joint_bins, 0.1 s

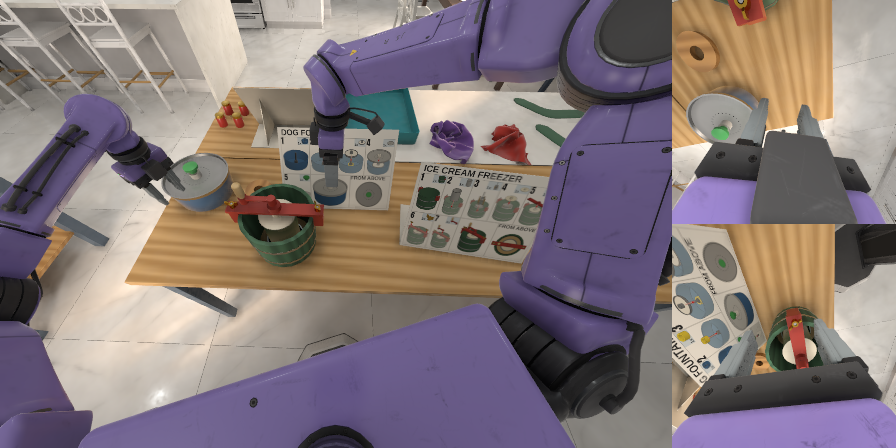R joints 144 15 34 93 125 79 125, 513 -126 347, -1 0 -100, -94 34 1, 80. L joints 85 41 106 69 -54 -124 -63, 613 297 280, -1 0 -100, -73 68 1, 44. Torso joints 817. Base. Head -16 58. Camera 117 -19 739, 52 -15 -84, -28 -96 0

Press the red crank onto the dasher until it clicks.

done
